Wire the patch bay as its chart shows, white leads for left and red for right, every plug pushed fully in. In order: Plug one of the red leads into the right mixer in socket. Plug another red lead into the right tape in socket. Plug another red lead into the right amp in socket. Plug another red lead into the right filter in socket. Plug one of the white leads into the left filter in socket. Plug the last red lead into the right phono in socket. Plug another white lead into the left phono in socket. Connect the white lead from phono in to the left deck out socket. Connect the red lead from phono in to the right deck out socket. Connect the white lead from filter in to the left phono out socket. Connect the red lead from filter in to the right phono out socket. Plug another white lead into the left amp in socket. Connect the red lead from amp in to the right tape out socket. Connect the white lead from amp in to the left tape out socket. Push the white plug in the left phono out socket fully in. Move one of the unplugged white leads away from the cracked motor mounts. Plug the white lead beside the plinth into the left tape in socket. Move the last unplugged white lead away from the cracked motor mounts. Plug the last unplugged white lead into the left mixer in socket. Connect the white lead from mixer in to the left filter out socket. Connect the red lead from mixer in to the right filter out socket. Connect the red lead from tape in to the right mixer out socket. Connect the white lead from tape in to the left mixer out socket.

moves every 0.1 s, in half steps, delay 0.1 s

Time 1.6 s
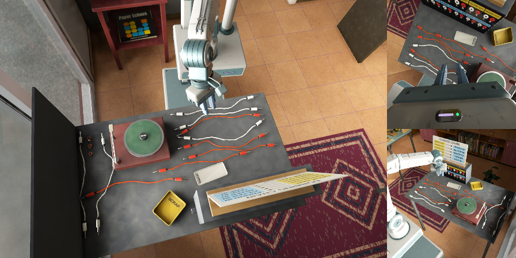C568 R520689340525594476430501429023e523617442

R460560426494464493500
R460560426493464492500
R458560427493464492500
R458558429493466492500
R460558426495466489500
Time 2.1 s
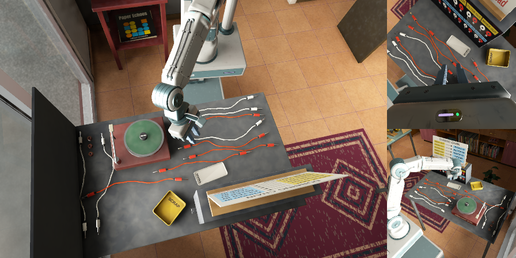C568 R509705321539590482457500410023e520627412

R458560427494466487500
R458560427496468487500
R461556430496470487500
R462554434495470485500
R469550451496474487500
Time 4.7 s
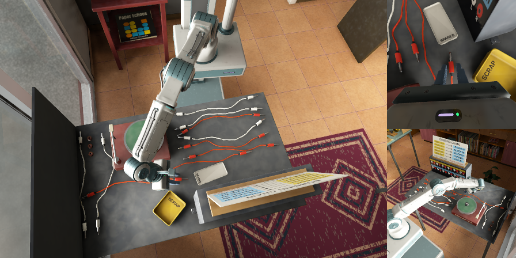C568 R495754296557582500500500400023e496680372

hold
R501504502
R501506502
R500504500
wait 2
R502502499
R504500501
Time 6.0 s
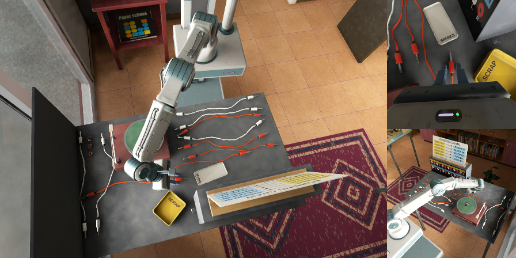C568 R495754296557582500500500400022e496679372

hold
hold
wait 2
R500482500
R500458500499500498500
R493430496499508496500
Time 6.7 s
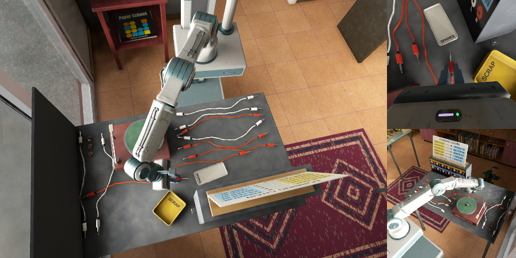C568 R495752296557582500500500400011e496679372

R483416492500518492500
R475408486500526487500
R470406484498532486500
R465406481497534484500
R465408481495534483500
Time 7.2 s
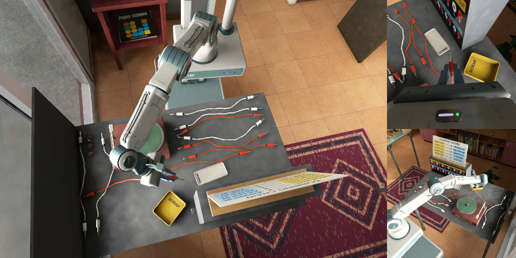C568 R490729293563576486479500402011e492670377

R463414480495534483500
R461416480494536485500
R456422479494536485500e488470524
R456424478491534484500e490476522
R451430477489534484500
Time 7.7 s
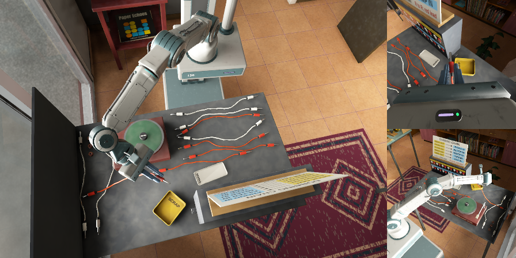C568 R478705287565564459446500416011e486661385

R450432477489534484500
R450434477490534486500
R449436475488534487500
R447440476486534487500
R443440477484534488500
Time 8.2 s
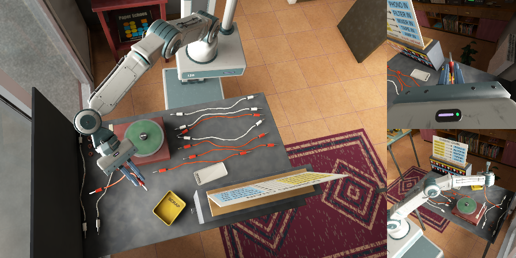C568 R466689281557551436425500434011e483657390

R443442477485534490500
R444440479485534490500
R448440478483536491500
R452442479483536492500
R459442481484534494500
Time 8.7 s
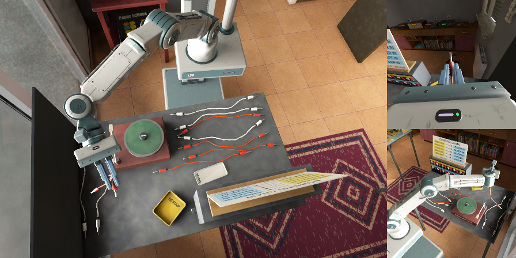C568 R451673275537536414408500461011e482651395

R463442482484534494500
R472442481484536496500
R478442483485536498500
R485444486485536498500
R492450488485536500500
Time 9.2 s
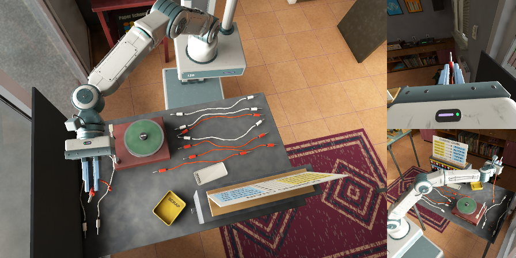C568 R443658270508521403400500492011e487644399

R511474495494532500500e548468513
R532506503502526499500
R548546515515510500500
R555578524525496499500
R558592527529488498500
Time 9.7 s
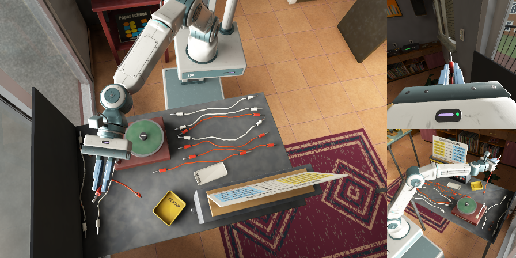C568 R451662272489525404401500511011e500635405

R562594526529486498500
R562592528529486498500
R563592530529486498500
R565588531527486500500
R565586531525488501500
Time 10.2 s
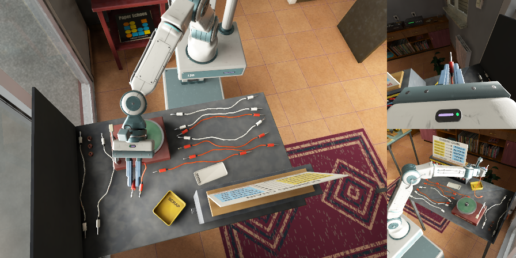C568 R466684279500547412400500500011e504633406

R566582535525488501500
R569580536523488501500
R573576537521488502500
R574574539521490502500
R574572539521490502500
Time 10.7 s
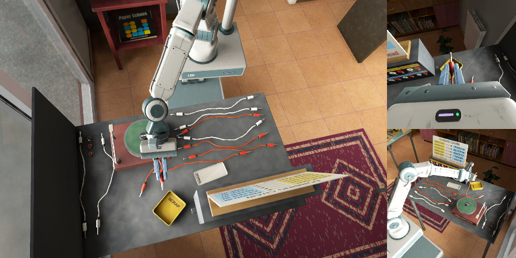C568 R486707289509566425401500489011e512631406

R574570541520490503500
R574570541520492503500e538500495
R574568541520492503500
R573568535520490505500
R562566526516492504500
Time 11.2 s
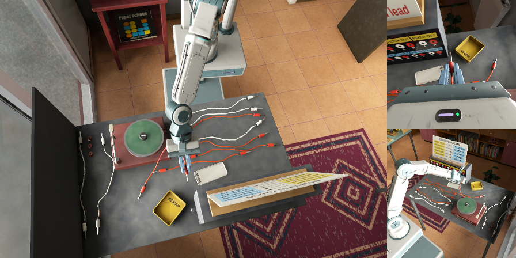C568 R504724298512577437402500481011e519631406

R548558507511494503500
R534550488507496502500
R518540476
R511530474
R504514484
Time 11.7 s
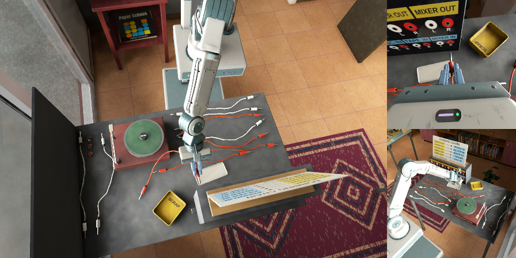C568 R514737297513582444403499477011e524636399

hold
hold
hold
hold
R502500487
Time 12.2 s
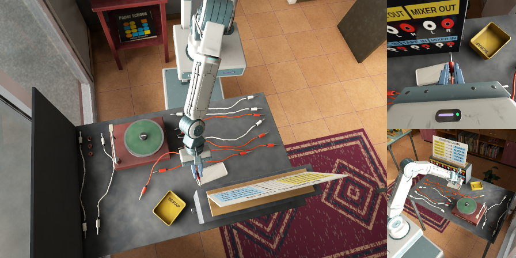C568 R514739296513582444403499477011e524637397

R503500476
R504502472
R505500474
R506498477
R505500482
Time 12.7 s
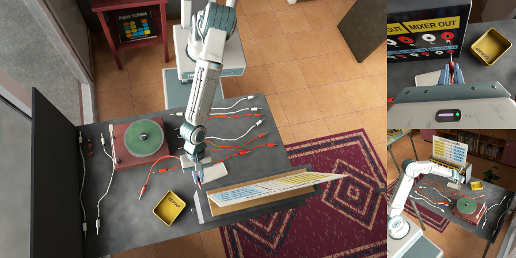C568 R515739290513582444403500477011e525641393

R504500486499498498500
hold
hold
hold
R503500489
R506500479
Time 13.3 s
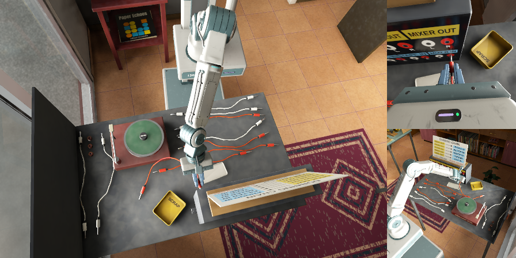C568 R515739288513582444403500477011e525642392

R507500473
R509500472
R509500468
R510502464
R507502469
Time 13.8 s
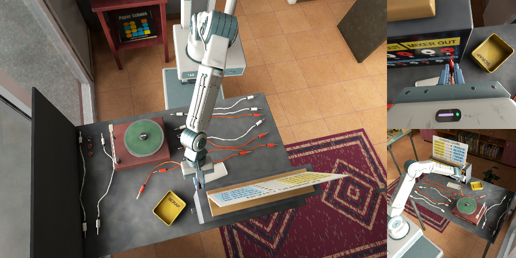C568 R516738284514583445403501477011e527645389

hold
R505502476496500501500
hold
hold
R502500487
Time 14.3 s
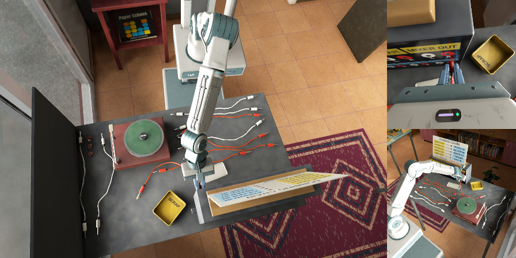C568 R516738283513583446403501477011e528646388

R499498498496500501510
R500498500496500499508
R499498504
R496482514498496501500
R497468526500490500504
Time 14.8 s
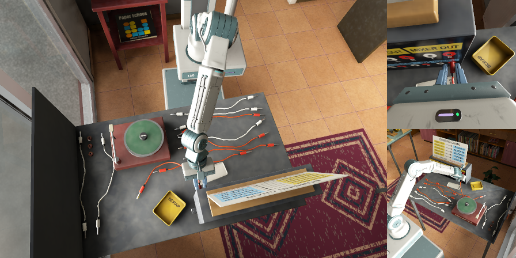C568 R517738283514582444403500476019e527645389

R508468535500480500500e489472528
R523480537500468500500
R537494535500462500500
R543504533500462500500
R547508532500462500500
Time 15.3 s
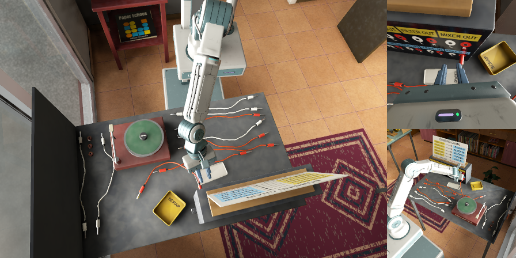C568 R522733293527582449412500453023e523639395

R547510532500462500500
R545510533500464500500
R547510534500464500500
R547510534500462500500
R546508535500462500500
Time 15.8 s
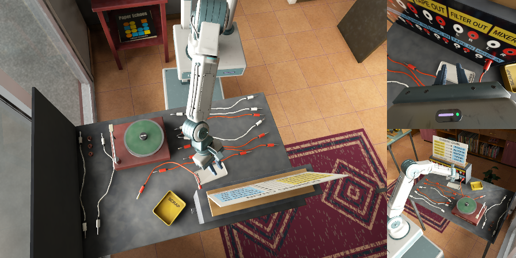C568 R535735301542582461433499426023e520638396

R546508535502462499500
R546508536502462499500
R544508537500464500500
R544506537500464500500
R546504536500462500500e511506495
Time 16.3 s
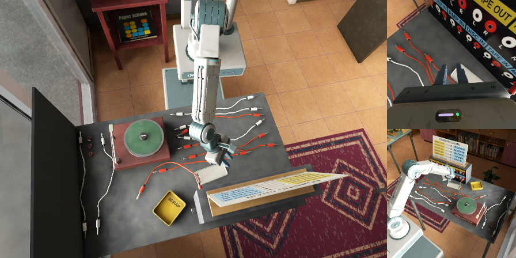C568 R547738311553582478462500408023e519639396

R546506536500462500500e514506492
R546506536500462500500e512506492
R546506536499462498500e510508491
R543510533500464500500
R538512529500466500500
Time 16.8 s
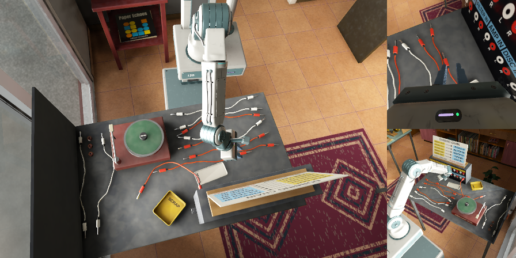C568 R559739320557582497496500400023e522640394

R527516521500472500500
R514520513502482499500
R506512505502490499500
hold
hold
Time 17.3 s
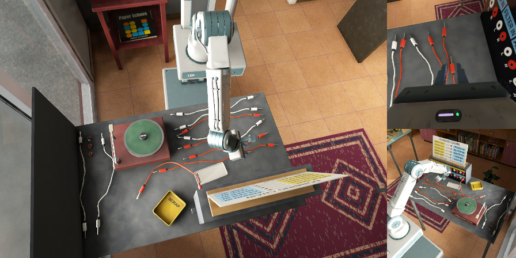C568 R564743324557582509515500401023e524644390

hold
hold
R502512499498496501494
R502526499498492501500
R504538499500488500500
R504542499500488500500
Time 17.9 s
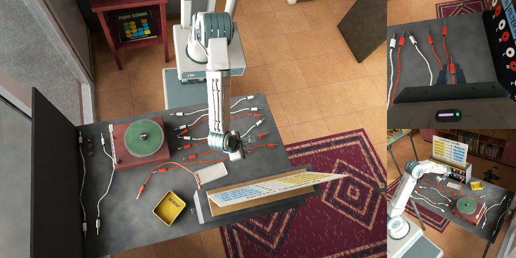C568 R564745324556582510518500402017e524645389

R504534499
R502524499
R501512496
R503504489
R504498486
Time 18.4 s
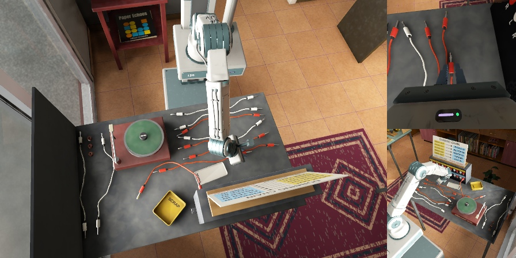C568 R565753323556582513523500403017e524650384

R502500487
R500506494
R499510498
R501510502
R501508502
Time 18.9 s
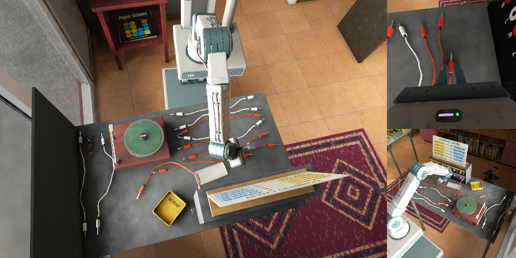C568 R566754321556582513523500403017e524652383

R501508502502500499483
hold
hold
hold
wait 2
R491490498
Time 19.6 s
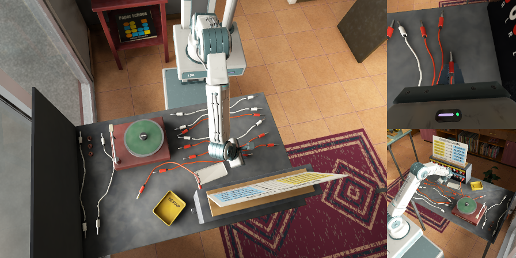C568 R566754321556582513523500403011e524653382

R478472496500502500500
R460460491500514500500
R445464489500526500500
R437474483500532500500
R432480482500536500500e480476523
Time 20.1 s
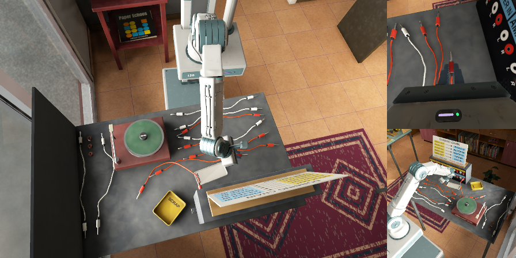C568 R556747319557582506510500401011e520648386

R432482482500536500500e484476523
R437482485500536500500
R443486483500538500500
R451486483501538502500
R460486485501538502500
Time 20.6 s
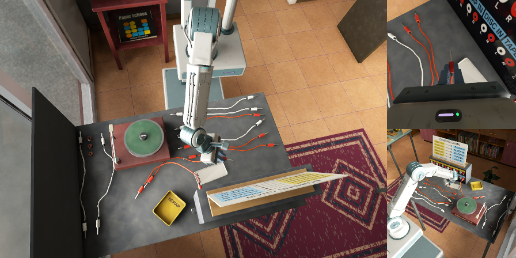C568 R538742314555582484473500404011e515641393

R468486484500538500500
R473490485500538500500
R477490486500536500500
R483490486500536500500
R485490486500538500500
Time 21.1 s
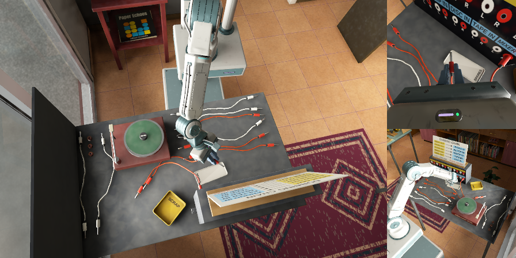C568 R532740311548582468444500417011e515637397

R487490485500538500500
R489492484500538500500
R491494482500538500500
R492496481501536502500
R496498478501536502500
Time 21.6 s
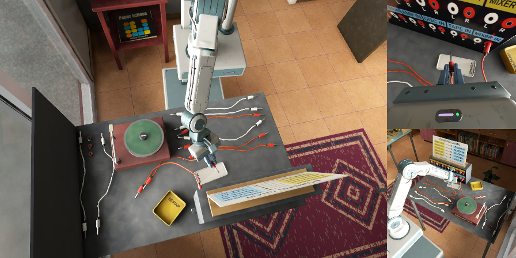C568 R529737306534582453419500441011e519634401

R501500475500538500500
R508504471500538500500
R511506468500534500500
R511508472500528500500
R509506481500520500500
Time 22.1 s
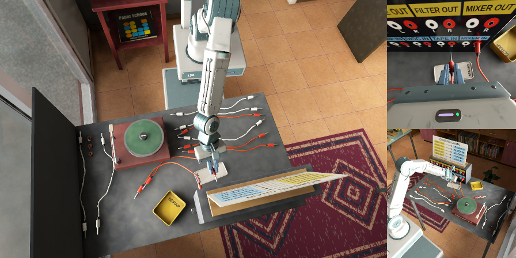C568 R530738299517582445404500471011e528635400

R505502490500510500500
hold
hold
hold
hold
R501498489
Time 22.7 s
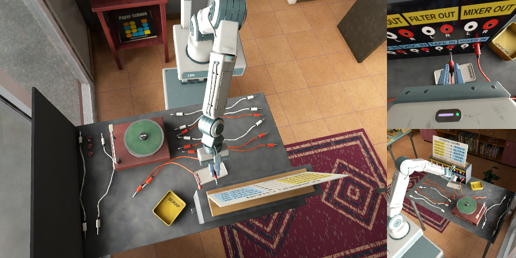C568 R531739297513582444403500477011e532637399

R503498476
R507500473
R506502479
R502500487
hold
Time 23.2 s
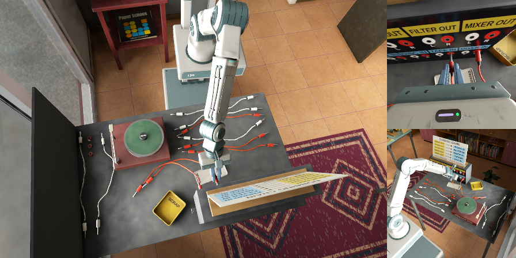C568 R532739292513582444403500477011e534640396

hold
hold
R501500489
R505500480
R507500473
R507500473
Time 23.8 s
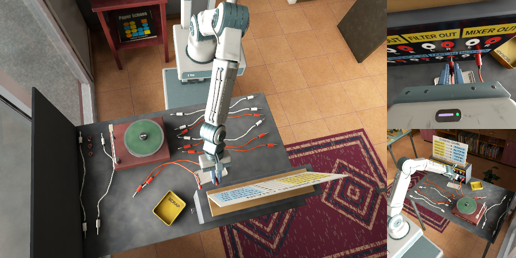C568 R532738290514582444403500477011e535641394

R508500471e516518485
R506500471
R506500477
hold
hold
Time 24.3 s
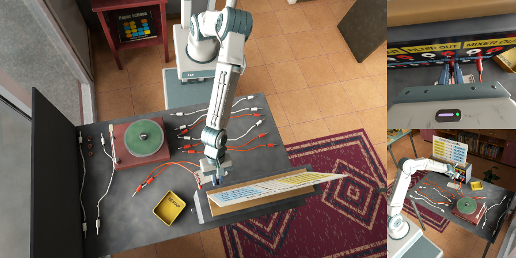C568 R533738287514583446403501477011e538644392

R503500489
R499500498496500501510
R500500500496500501508
R500500500
hold
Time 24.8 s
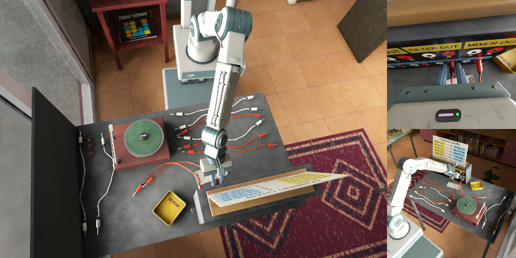C568 R533738287513582445403500477019e538643393

R499496504
R500480515499496498500
R504466528499490498504
R519470538500480500500
R540484545500468500500
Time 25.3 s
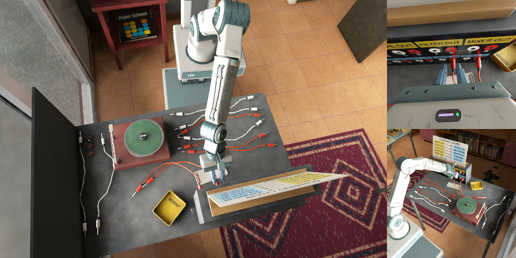C568 R534734291516582445404500472023e536639396

R557498544500462500500
R563504544500462500500
R567510543500462500500
R567512543500462500500
R565512543500462500500e503498503
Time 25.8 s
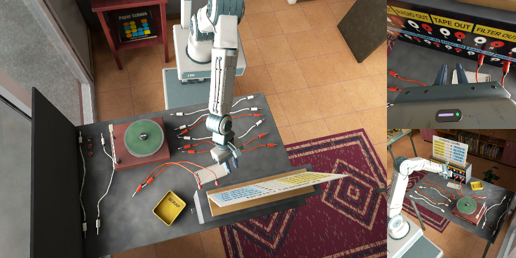C568 R549734303534582453419500441023e530634401

R567510545500462500500e507498504
R567508545500462500500
R563508544502464499500
R563506544502462499500
R565506545500462500500
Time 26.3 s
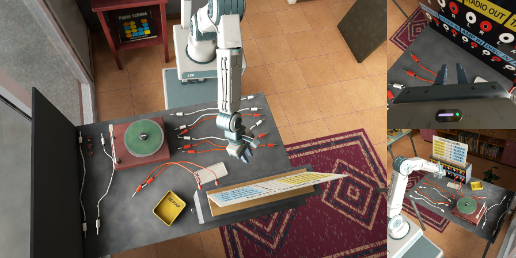C568 R567737314547582468444500417023e531634402

R564506546500462500500
R566508547500462500500
R565506545500462500500
R565506545500462500500
R564508546499464498500
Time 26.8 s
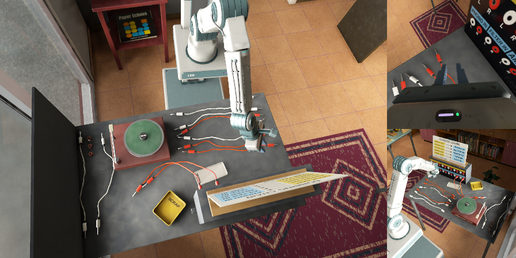C568 R585739326555582486476500403023e534635401

R558512541499466498500
R539518528502472499500
R521522515502480499500
R508514506500490500500
hold
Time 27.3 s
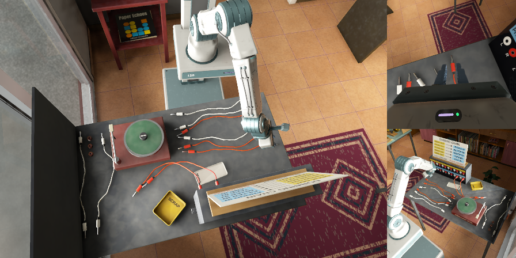C568 R596743334558582501501500400023e537639397

R500498500
hold
hold
R503516497500496500500
R507532496500494500500
R507544496500494500500
